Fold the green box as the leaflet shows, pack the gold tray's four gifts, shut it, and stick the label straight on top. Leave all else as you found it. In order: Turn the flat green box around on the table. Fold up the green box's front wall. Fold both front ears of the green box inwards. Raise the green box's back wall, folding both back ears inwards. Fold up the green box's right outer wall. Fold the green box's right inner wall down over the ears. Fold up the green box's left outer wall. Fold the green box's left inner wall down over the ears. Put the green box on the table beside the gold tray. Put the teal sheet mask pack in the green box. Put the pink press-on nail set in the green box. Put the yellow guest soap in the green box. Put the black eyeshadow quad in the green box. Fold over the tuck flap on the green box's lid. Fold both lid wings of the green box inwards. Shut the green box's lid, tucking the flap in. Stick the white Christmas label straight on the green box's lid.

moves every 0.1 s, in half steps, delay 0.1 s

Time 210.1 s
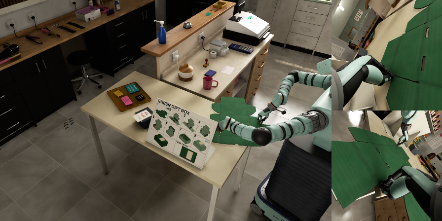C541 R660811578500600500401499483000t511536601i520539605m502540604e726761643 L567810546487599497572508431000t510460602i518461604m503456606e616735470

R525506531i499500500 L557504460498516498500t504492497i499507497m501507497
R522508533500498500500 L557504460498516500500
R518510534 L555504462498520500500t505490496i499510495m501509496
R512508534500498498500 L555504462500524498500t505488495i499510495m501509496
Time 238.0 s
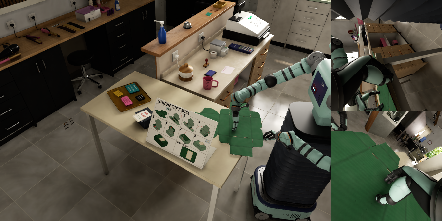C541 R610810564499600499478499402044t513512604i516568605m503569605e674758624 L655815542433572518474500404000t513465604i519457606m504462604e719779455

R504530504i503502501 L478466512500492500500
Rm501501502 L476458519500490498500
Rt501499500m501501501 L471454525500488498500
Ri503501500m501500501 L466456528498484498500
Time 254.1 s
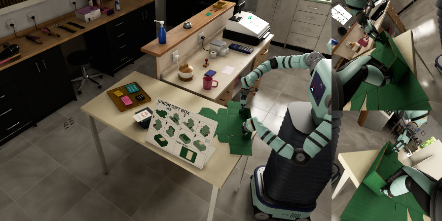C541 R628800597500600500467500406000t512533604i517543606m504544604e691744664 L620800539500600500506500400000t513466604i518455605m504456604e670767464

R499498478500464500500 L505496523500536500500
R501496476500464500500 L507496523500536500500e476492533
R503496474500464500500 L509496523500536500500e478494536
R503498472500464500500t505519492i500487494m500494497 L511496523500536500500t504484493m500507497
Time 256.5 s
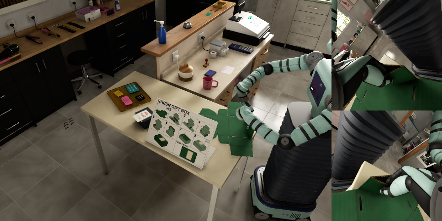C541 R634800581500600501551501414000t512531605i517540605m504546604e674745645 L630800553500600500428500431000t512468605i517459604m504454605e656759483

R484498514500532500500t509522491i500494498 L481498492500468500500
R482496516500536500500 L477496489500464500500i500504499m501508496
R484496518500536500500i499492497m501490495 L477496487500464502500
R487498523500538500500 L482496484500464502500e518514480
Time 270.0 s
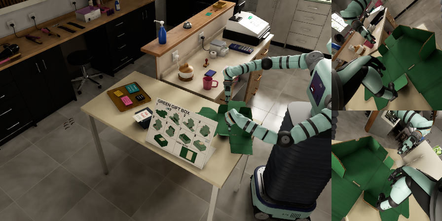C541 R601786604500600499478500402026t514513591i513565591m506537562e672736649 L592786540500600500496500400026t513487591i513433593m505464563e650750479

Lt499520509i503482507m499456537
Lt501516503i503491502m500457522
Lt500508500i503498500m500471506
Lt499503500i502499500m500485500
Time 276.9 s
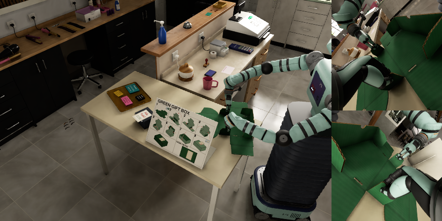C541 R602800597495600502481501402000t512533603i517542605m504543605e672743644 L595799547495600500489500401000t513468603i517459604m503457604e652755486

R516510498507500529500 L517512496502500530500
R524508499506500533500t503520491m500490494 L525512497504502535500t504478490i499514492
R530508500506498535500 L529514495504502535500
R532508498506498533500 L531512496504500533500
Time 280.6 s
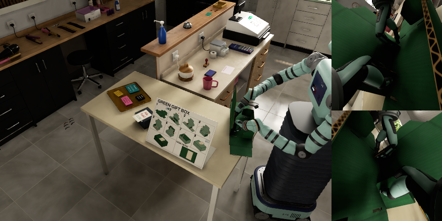C541 R612808585470595498427476436000t514531603i516542605m505539603e698768647 L607808555471595511550525417000t511468603i516457605m504459603e685781484

hold
L495520505
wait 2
R504504496502494496500 L495522507
R512502501507488495500 L493524507
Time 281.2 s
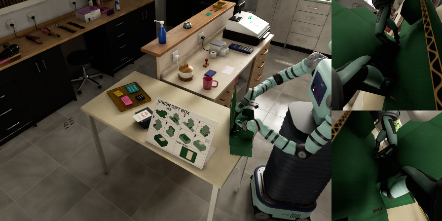C541 R613808585470595499427477435000t514531603i516542605m505540603e698768647 L607808556471595512550526417000t511468603i516457605m504459603e685781484

R519502506513482493500t502522490i500484492m499495497
R525500511517476492500
R521500513517472492500
R515500512515468492500t502517493i499488494
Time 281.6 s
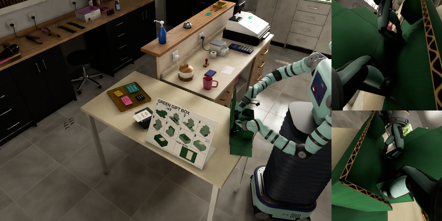C541 R618808588474596505437487423000t513532603i517543605m503541604e696763652 L607809556470595512550526417000t511467603i516457604m504458603e685781485

R511500513515468496500t500506498i499496498m501498499
R509498513514468498500t499500500i498501500m500501500
R507498513510468499500t500500499i498502500m500502500
R504500515508468503500t500499500i500502500m500502500
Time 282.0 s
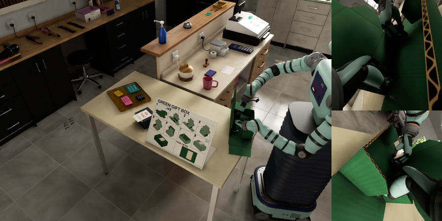C541 R621807591474596510457498410000t512530604i517544605m503543604e692755657 L607809556471595512550526417000t511467603i516457605m504458603e685781485

R502500514506474503500t500499500i500502500m500502500 L495524505
R501500512504482500500t500495500i500508500m500507500
R497498506502490500500t500489501i500515500m500514501
R498498502t500489501i499517499m500514501 L496524502
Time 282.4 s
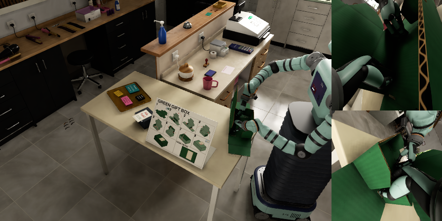C541 R621807593470595509473501404009t512527604i518550605m503548604e691751659 L607809556471595512550526417000t511466602i516456605m504457604e685781485

R500488502t500493501i500509500
R502474502
R504452500
R508434501t500499500m500502500
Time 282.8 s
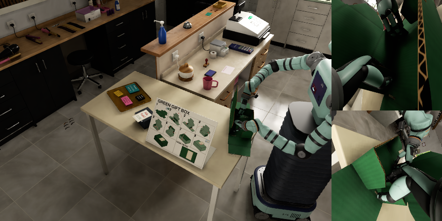C541 R622803593470595509474501404030t512518605i518562605m503560605e691749661 L607809556471595512550526417000t511466602i516456605m504457604e685781485

R511428505496502498500t500493500i500506500m500508500
R513434510493506495500t500488500i500511500m500512500
R516450518489512491500
R519468526483518488500
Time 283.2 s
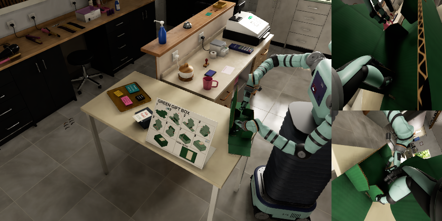C541 R626788594472596506470498404046t512510605i518569605m503569605e692742666 L607809556471595512550526417000t511466602i516456605m504457604e685781485

R521480531480520485500
R520484535478522485500
R522488535478524485500
R522490535478524483500
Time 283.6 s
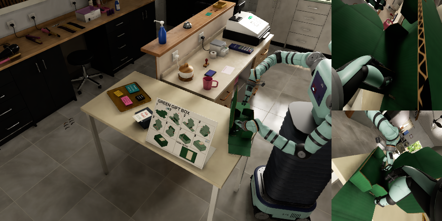C541 R632784601482598495455488412053t512506605i518572605m503572605e699737673 L607809556471595512550526417000t511466602i516456605m504457604e685781485

R522490537476524483500
R522490537476524485500
R520492535478524485500
R516498536478524483500
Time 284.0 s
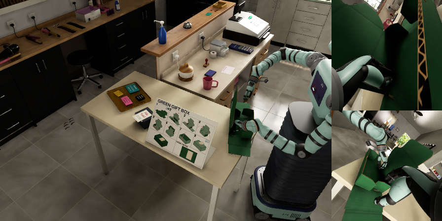C541 R638781608491598480437479425054t512506605i518572605m503572605e710734679 L607809556471595512550526417000t511466602i516456605m504457604e685781485

R514506536478526485500
R510512537480526485500
R507518539480526485500 L496526504
R505520539480526485500
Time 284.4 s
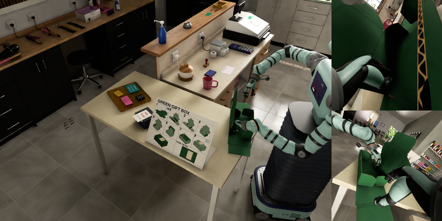C541 R642783616497594466422476442054t512506605i518572605m503572605e719731682 L607809556471595512550526417000t511466602i516456605m504457604e685781485

R508522537480526485500
R508522537477526487500
R505522539477526487500 L496524502
R505522539480526485500
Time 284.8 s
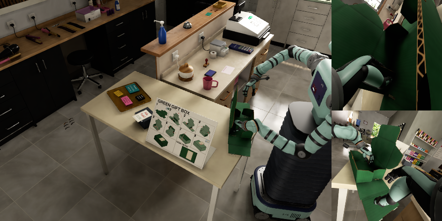C541 R645787623497587451410477464054t512506605i518572605m503572605e728732683 L607809556471595512550526417000t511466602i516456605m504457604e685781485

R508522537480526485500 L496526504
R508520537480526485500
R508520535480526485500
R506524533478526485500
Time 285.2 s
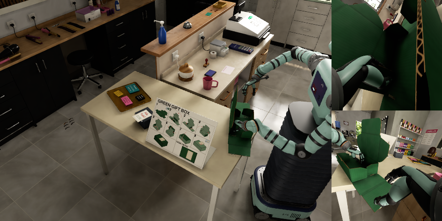C541 R647791631495578438403483486054t512506605i518572605m503572605e735735682 L607809556471595512550526417000t511466602i516456605m504457604e685781485

R503526527478526485500
R502528518479526487500
R499530508481526488500
R496528498483522488500
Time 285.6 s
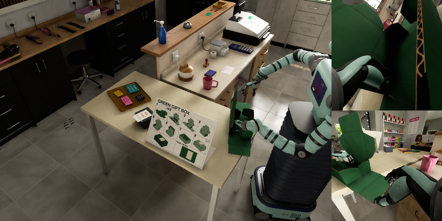C541 R649796636489568427401492508054t512506605i518572605m503572605e740739680 L607809556471595512550526417000t511466602i516456605m504457604e685781485

R495522495487516490500
R494516499491512493500
hold
R496502500
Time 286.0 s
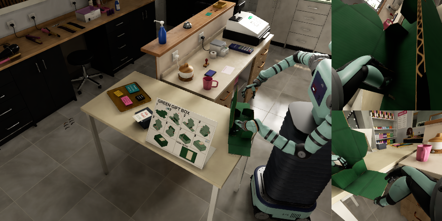C541 R649801635485562423402500519054t512506605i518572605m503572605e741742679 L607809556471595512550526417000t511466602i516456605m504457604e685781485

hold
hold
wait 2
R492502501
R490504503
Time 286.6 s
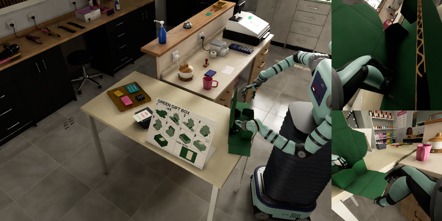C541 R649801635485562423402500519054t512506605i518572605m503572605e741742679 L607809556471595512550526417000t511466602i516456605m504457604e685781485

R488502503
R490500501
hold
hold
R496516500
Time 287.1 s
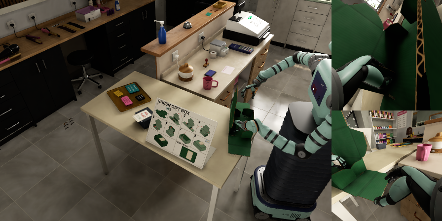C541 R648801635485562423402500519054t512506605i518572605m503572605e740743679 L607809556471595512550526417000t511466602i516456605m504457604e685781485

R498532500500502500500
R500550500500504500500
R502560498500504498500
R498552486500504498500
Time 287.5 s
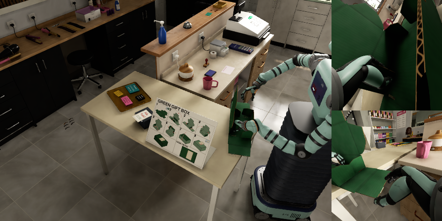C541 R648807635483562423402499521054t512506605i518572605m503572605e742749676 L607809556471595512550526417000t511466602i516456605m504457604e685781485

R491534473
R487510460
R484490450
R482476450
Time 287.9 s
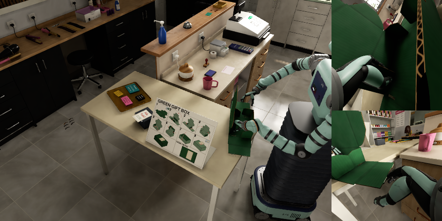C541 R648815630482562424403500522054t512506605i517572605m503572605e740754673 L607809556471595512550526417000t511466602i516456605m504457604e685781485

R484468450
R485474454i501501501
R485484458
R485488460500498500500e453480505
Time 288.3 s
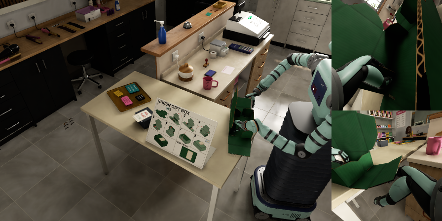C541 R645809619482562424403500523054t512506605i518573605m503572605e728745678 L607809556471595512550526417000t511466602i516456605m504457604e685781485

R486490462502496504500e464490500
R488484468509490511500i500499500e476494499
R487476474514482518500e490498499
R488480482516478522500i500499499e509514495
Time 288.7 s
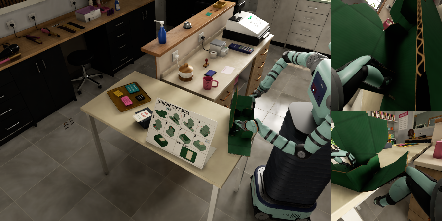C541 R643806610482563425402495519054t512506605i518573606m503572605e720741679 L607809556471595512550526417000t511466602i516456605m504457604e685781485

R489486489515478526500e525532489
R489490491515478526500
R487490492517476526500e550568470
R486492496517478526500e551578460 L494520501497500494500
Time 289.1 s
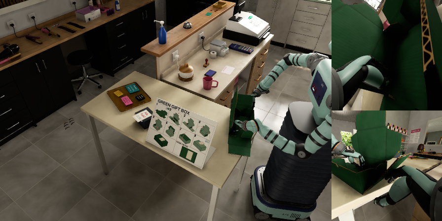C541 R642803607481569430404473498054t512506605i517572605m503572605e727751675 L607809556471595512550526417000t511466602i516456605m504457604e685781485

R488494499515480526500e541568459 L494516501497500490500
R490496499512484522500e522546466 L494512503497500490500
R490496497508488515500e509526477 L492508503497500490500
R493498495505492507500e502514486 L494508501
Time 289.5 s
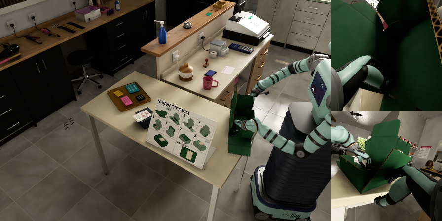C541 R640802607479572434411458483054t512506605i517572605m503572605e733761669 L607809556474596511551523417000t511466602i516456605m504457604e683781485

Ri501501501e500506496
R498498498500500500500
hold
Ri500501500
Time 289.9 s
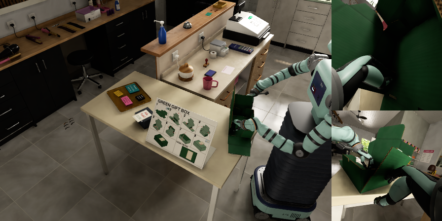C541 R639802607478573435413456479054t512506605i518572606m503572605e733763667 L606809556476597510551522417000t511466602i516456605m504457604e682780486

R496498498504496504500
R493498495507490511500i500502500
R489496495512484518500
R485494494515480524500i501503500
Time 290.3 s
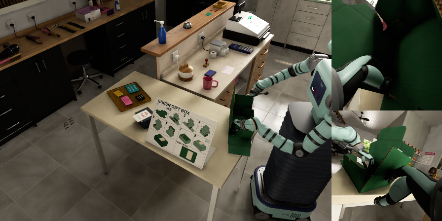C541 R639801607478574436415453475053t512506605i517571606m503572605e733764666 L606808556476597510551522417000t511466602i516456605m504457604e682780486

R483494492515478526500
R485494494515476524500
R485492494515478524500i501503499
R485492494517478526500
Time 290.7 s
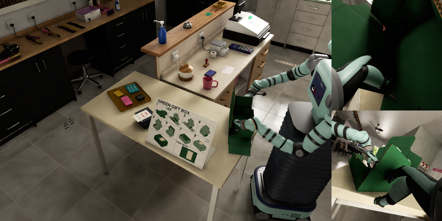C541 R636801606474576441431442456054t512506605i518572606m503572605e730769661 L606809556476597510551522417000t511466602i516456605m504457604e682780486

R485494492517478526500
R485492494515480524500i500504500
R489494495512484520500i500504500
R491496495509488513500
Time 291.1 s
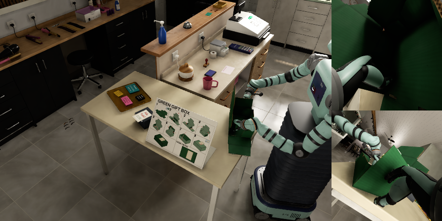C541 R632799605468577446452437439054t512506605i518572605m503572605e726771658 L606809556476597510551522417000t511466602i516456605m504457604e682780486

R494498497505494507500
R498498500502498502500
hold
hold
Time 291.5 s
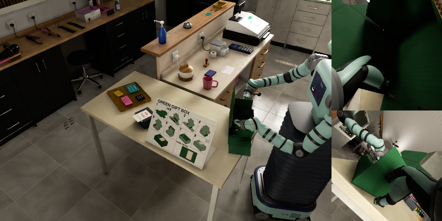C541 R631799605465577447460437434054t512506605i518573605m503572605e724771657 L606809556476597511551522417000t511466602i516456605m504457604e682780486

Lt504481491i500517492
hold
R500498496i500502500
R502498496
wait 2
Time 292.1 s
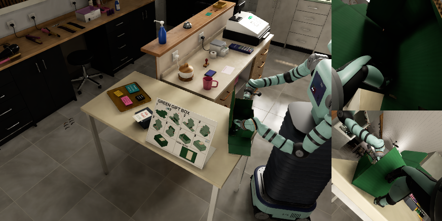C541 R632799604466577447460437434054t512506605i517573605m503572605e724771657 L606809556476597510551522417000t511466602i518456605m504457604e682780486

hold
L498514502
L496518502
L496520502
L496522502
Ri501502501 L496522502
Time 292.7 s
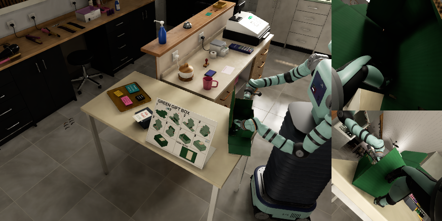C541 R632799604465577447460436434054t512506605i517573605m503572605e724771657 L606809556476596511551522417000t511466602i518456605m504457604e682780486

L496524502
hold
Ri501503500
hold
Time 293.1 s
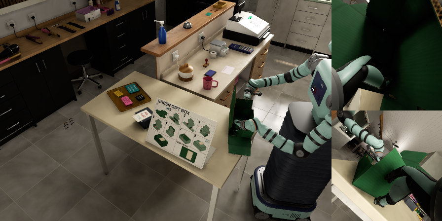C541 R632799604465577447460436434054t512506605i517572606m503572605e724771657 L606809556475596511551523417000t511466602i518456605m504457604e682780486

Ri501503499
hold
R490490497505494507500
R485476494510484515500 L494524503
R479468493512480520500i501504500
R477466493512480522500t500499500i501507500m500501500
